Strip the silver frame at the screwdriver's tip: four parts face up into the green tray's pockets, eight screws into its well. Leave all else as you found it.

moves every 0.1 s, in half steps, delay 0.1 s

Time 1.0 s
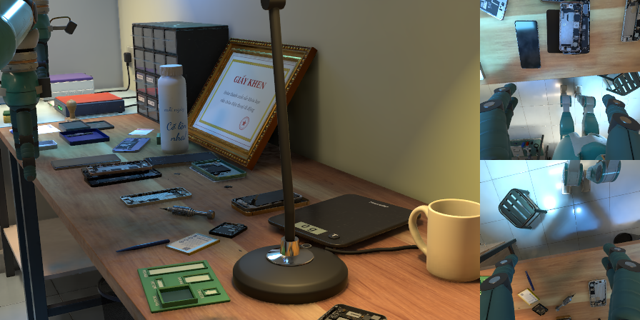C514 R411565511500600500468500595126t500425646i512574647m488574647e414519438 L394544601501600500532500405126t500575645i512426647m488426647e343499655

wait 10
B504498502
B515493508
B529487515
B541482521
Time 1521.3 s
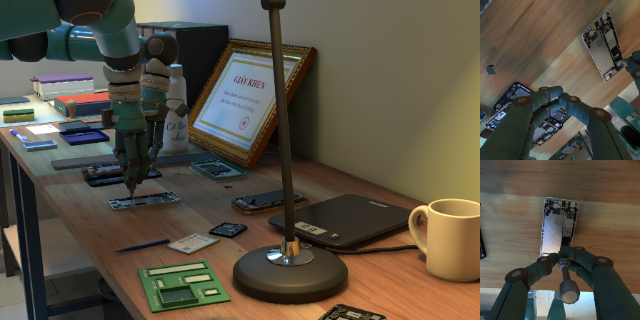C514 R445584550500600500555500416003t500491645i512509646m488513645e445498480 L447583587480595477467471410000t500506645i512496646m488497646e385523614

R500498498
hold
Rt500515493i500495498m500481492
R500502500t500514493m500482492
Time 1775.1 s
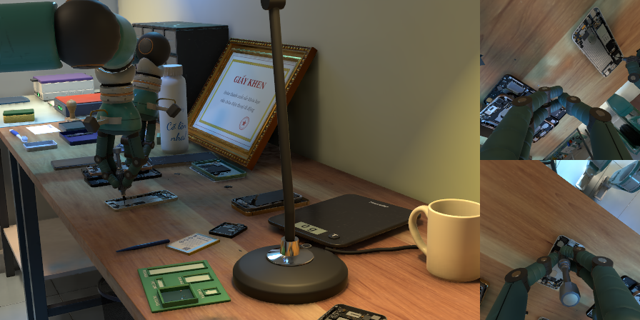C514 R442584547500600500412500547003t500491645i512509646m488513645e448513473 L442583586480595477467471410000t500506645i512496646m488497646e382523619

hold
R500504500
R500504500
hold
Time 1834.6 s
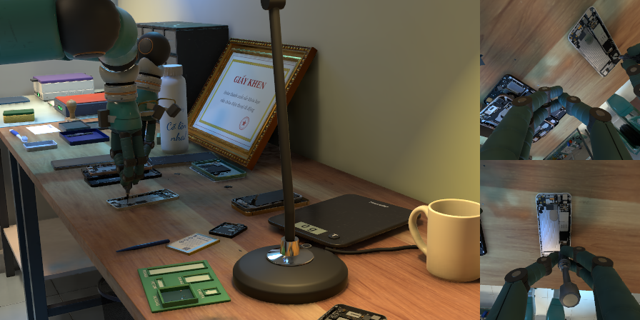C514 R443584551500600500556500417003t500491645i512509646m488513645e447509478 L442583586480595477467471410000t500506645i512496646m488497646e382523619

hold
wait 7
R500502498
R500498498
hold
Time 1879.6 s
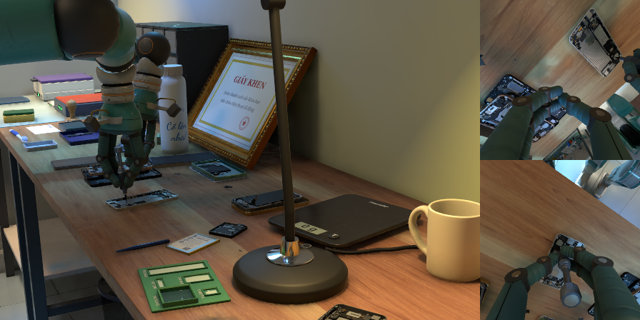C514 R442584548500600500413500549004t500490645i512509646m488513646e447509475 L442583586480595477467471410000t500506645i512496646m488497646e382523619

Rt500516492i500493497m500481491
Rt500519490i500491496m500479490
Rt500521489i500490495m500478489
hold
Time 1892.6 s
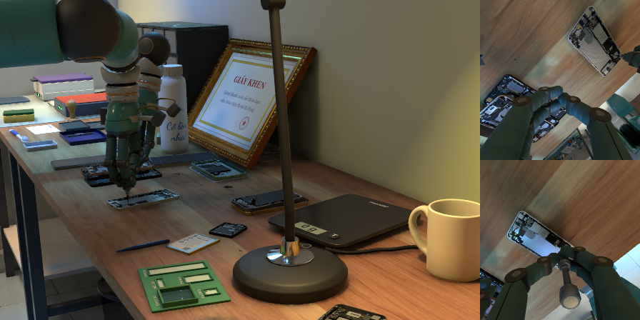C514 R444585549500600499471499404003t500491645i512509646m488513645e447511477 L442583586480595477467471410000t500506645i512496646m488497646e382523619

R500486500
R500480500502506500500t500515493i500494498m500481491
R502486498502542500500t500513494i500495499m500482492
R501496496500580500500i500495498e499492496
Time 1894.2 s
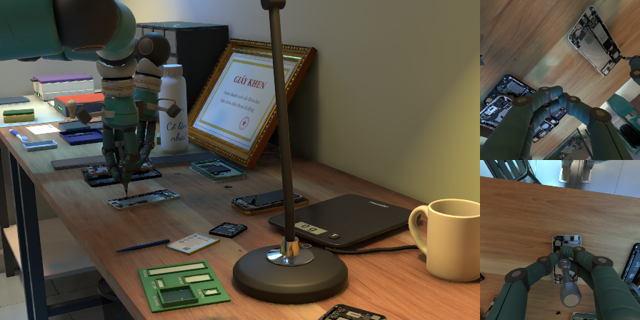C514 R442582548500600499448500585003t500491645i512509646m488513645e447507476 L442583586480595477467471410000t500506645i512496646m488497646e382523619

R497500505500604500500
R498502502500596500500e499496506
R500500502500560500500
R500500500500522500500
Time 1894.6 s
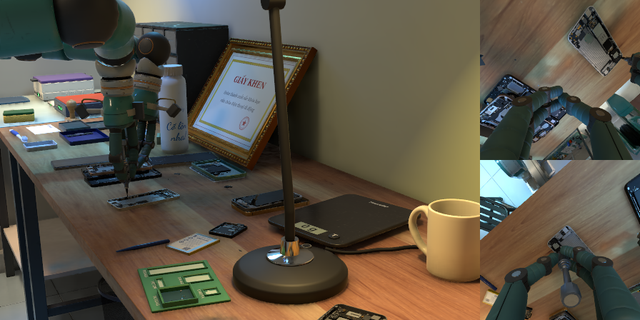C514 R442582549500600500518500598003t500491645i512509646m488513645e447506477 L443583586480595477467471410000t500506645i512496646m488497646e382523619

Rt500518491i500492497m500479490
Rt500514494i500495498m500482492
hold
hold
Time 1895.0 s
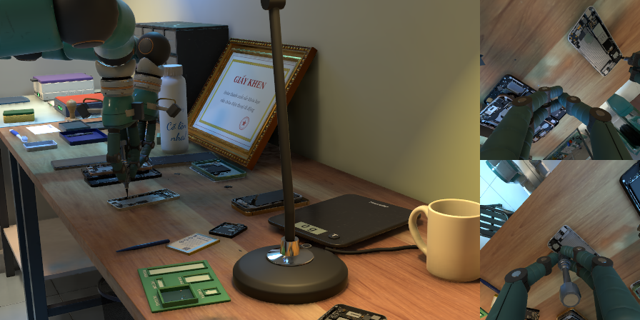C514 R442582549500600500520501598004t500490645i512509646m488513645e447506477 L443583586480595477467471410000t500506645i512496646m488497646e382523619

hold
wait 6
R500500502500544500500
R499500504500588500500
R499500504500604500500t500516492e499492504
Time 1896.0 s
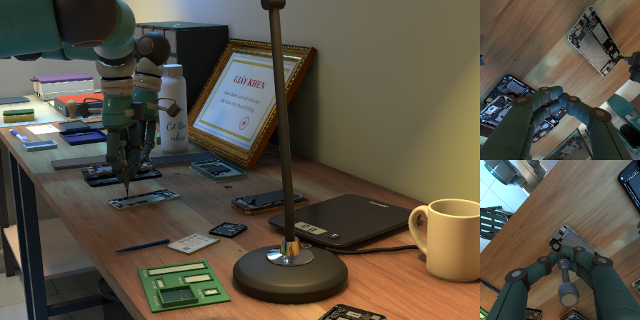C514 R442582549500600499540501592004t500490646i512509646m488513645e447506477 L443583586480595477467471410000t500506645i512496646m488497646e382523619

R501500504502604500500t500518491i500493497m500480491
R503498504502606500500t500520489i500491496m500478490
R503500504500606500500t500521488i500490495m500478489e499494504
R503500504500604500500t500521489
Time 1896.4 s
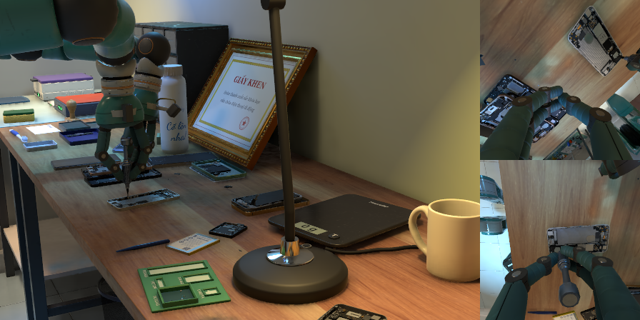C514 R442582550500600500589500546003t500490645i512509646m488513645e447505478 L442583586480595477467471410000t500506645i512496646m488497646e382523619

R503498504500604500500
R504500501500606500500e499492504
R504500499500606500500
R504500499500606500500
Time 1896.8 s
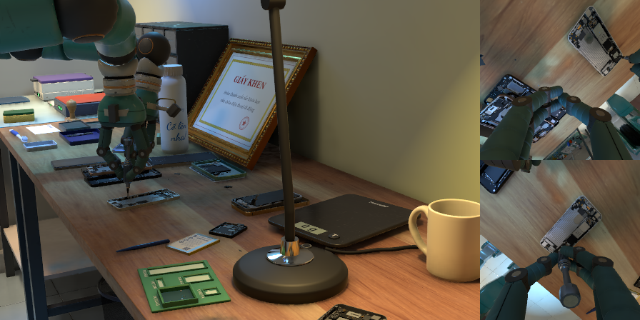C514 R443582551500600500592500462003t500491645i512509646m488513645e446503479 L443583586480595477467471410000t500506645i512496646m488497646e382523619

R504500499500598500500
R504506499500562500500
R504512499500524498500
R502512500t500518491i500492497m500479490
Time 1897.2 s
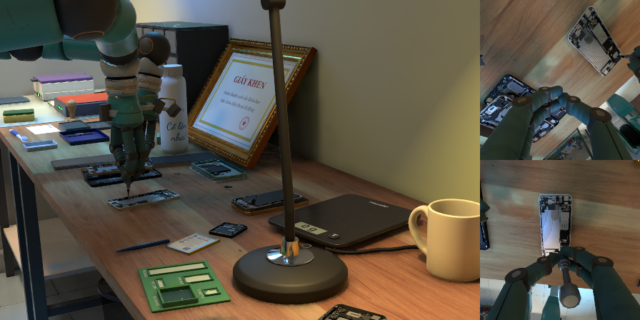C514 R444583550499600500557500418003t500491645i512509646m488513645e446504479 L443583586480595477467471410000t500506645i512496646m488497646e382523619

R500510500t500514493i500496498m500482492
R500506500
R500504500i500495498
R500504500
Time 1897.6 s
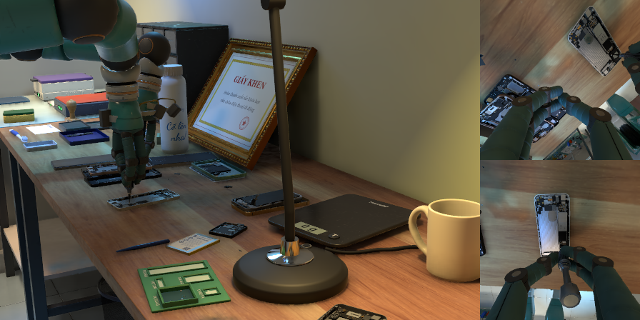C514 R444584550500600499557499418004t500490645i512509646m488513646e446505479 L443583586480595477467471410000t500506645i512496646m488497646e382523619

R500504500
hold
Rt500516492i500493497m500481491
Rt500518491i500491497m500479490
Rt500521489i500490496m500477489
hold
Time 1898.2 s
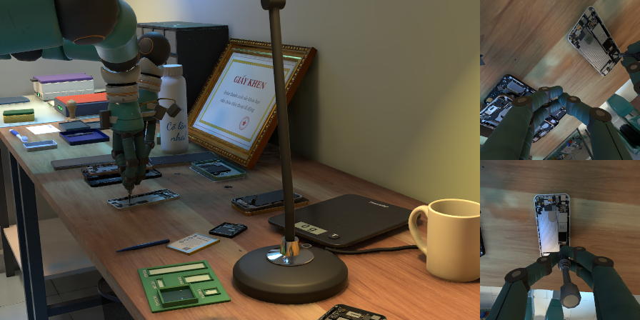C514 R444585550500600500557499418003t500491645i512509646m488513645e446505479 L442583586480595477467471410000t500506645i512496646m488497646e382523619

hold
hold
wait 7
R500498500
R500494500e498490502
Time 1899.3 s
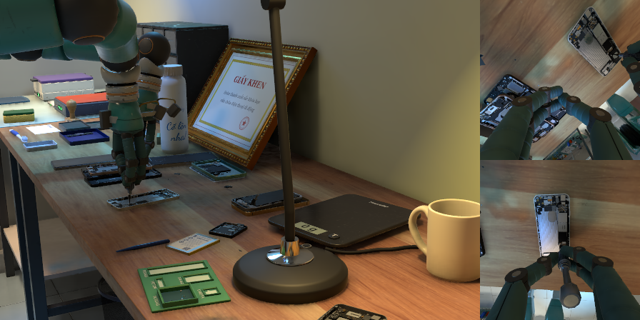C514 R444585550500600499557499418003t500491645i512509646m488513645e446505479 L442583586480595477467471410000t500506645i512496646m488497646e382523619

R500494500t500518491i500492497m500479490
Rt500514493i500496498m500482492
R498500498
Ri500495498
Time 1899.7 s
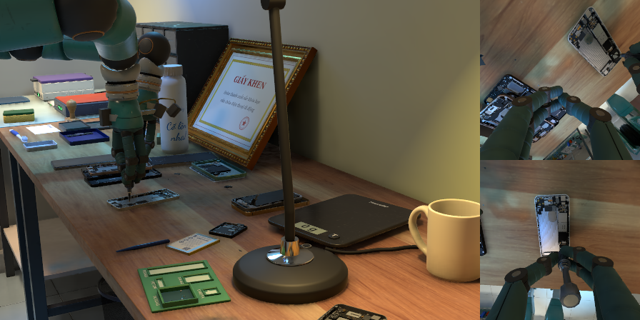C514 R444584550500600499557499418004t500490645i512509646m488513646e446503479 L443583586480595477467471410000t500506645i512496646m488497646e382523619

hold
R500502500
R500504500
R500506500
R500504500
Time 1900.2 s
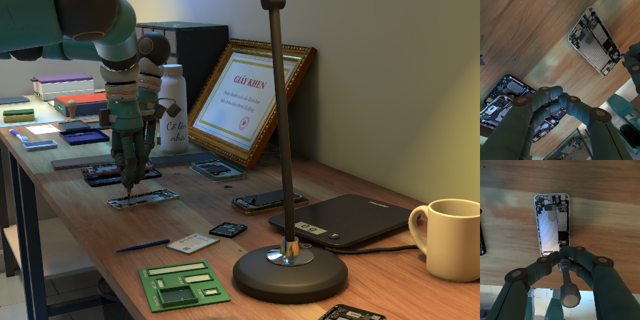C514 R444584550500600499557499418004t500490645i512509646m488513646e446504479 L443583586480595477467471410000t500506645i512496646m488497646e382523619

R500504500
hold
Rt500516492i500493497m500481491
Rt500519491i500491497m500479490
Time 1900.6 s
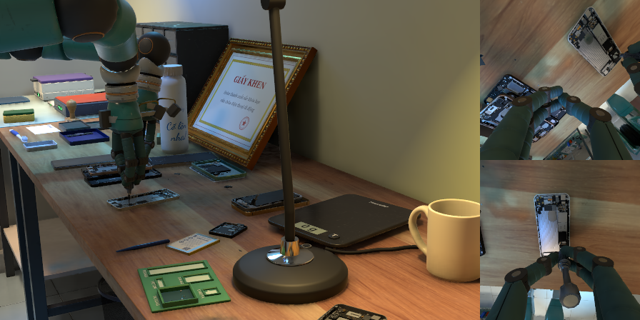C514 R444585550500600500557499418004t500490645i512509646m488513645e446504479 L442583586480595477467471410000t500506645i512496646m488497646e382523619

Rt500521489i500490496m500477489
hold
hold
hold
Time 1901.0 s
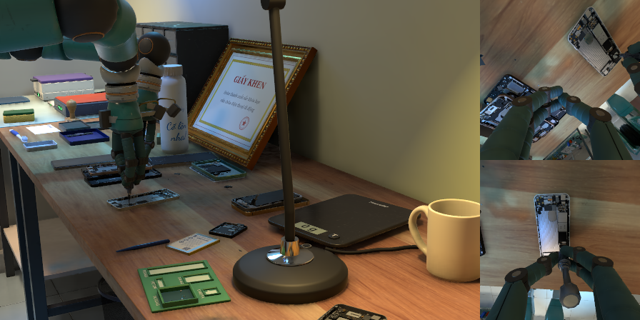C514 R444585550500600500557499418003t500491645i512509646m488513645e446504479 L442583586480595477467471410000t500506645i512496646m488497646e382523619

hold
hold
hold
hold
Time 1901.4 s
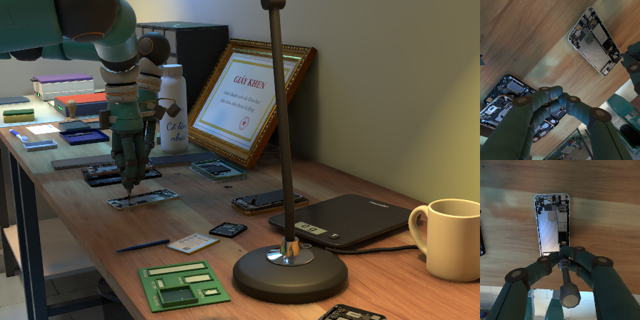C514 R444585550500600500557499418003t500491645i512509646m488513645e446504479 L442583586480595477467471410000t500506645i512496646m488497646e382523619

hold
hold
hold
R500498500
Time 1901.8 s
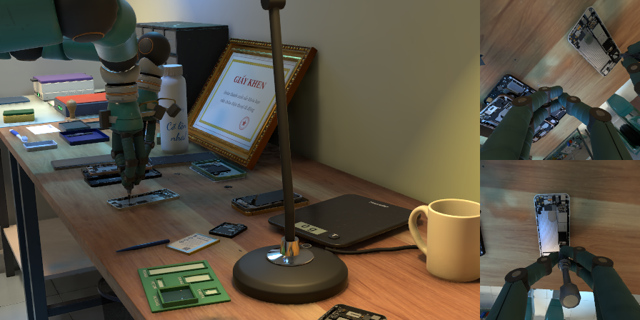C514 R444585550500600500557499418003t500491645i512509646m488513645e446504479 L442583586480595477467471410000t500506645i512496646m488497646e382523619

R500494500
Rt500518491i500492497m500479490
Rt500514493i500496498m500482492
R498498498
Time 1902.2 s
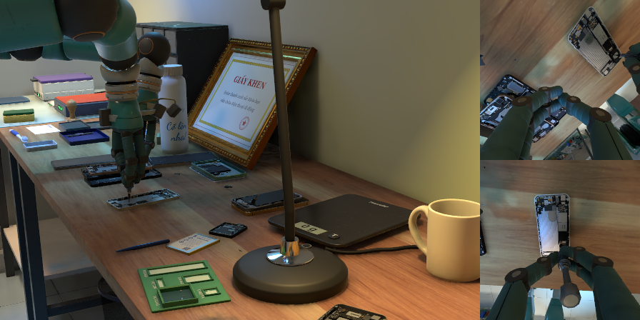C514 R444584550500600499557499418003t500491645i512509646m488513645e446504479 L443583586480595477467471410000t500506645i512496646m488497646e382523619

hold
R500502500i500495498
hold
R500504500
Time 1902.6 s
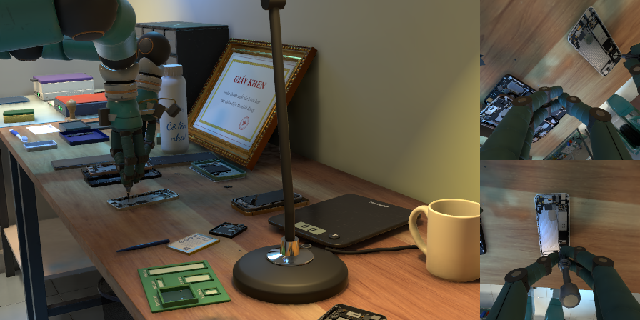C514 R443584550500600500557499418004t500490645i512509646m488513646e446504479 L443583586480595477467471410000t500506645i512496646m488497646e382523619

R500504500
R500506500
hold
Rt500515493i500494498
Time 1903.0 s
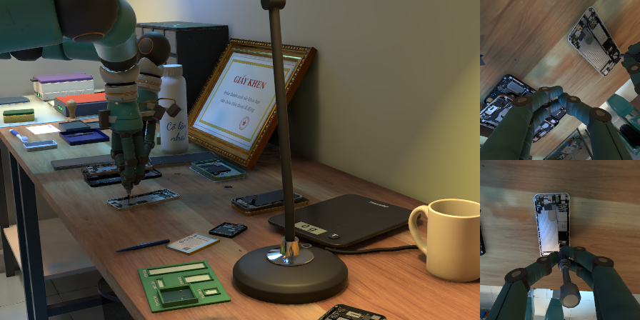C514 R444585550500600500557499418004t500490645i512509646m488513645e446504479 L443583586480595477467471410000t500506645i512496646m488497646e382523619

Rt500518491i500492497m500480490
Rt500520489i500491496m500478489
Rt500521489i500490496m500477489
hold
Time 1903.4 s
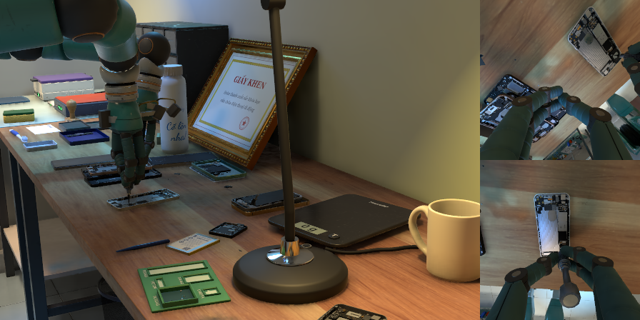C514 R444585550500600500557499418003t500491645i512509646m488513645e446504479 L442583586480595477467471410000t500506645i512496646m488497646e382523619

hold
hold
hold
hold
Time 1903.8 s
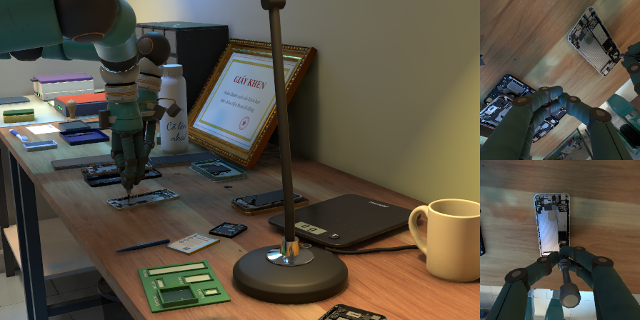C514 R444585550500600500557499418003t500491645i512509646m488513645e446504479 L442583586480595477467471410000t500506645i512496646m488497646e382523619

hold
hold
hold
hold
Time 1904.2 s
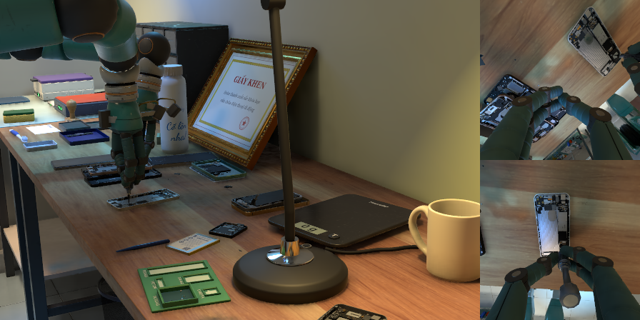C514 R444585550500600500557499418003t500491645i512509646m488513645e446504479 L442583586480595477467471410000t500506645i512496646m488497646e382523619

hold
R500500500
R500498500
Rt500518491i500492497m500479490
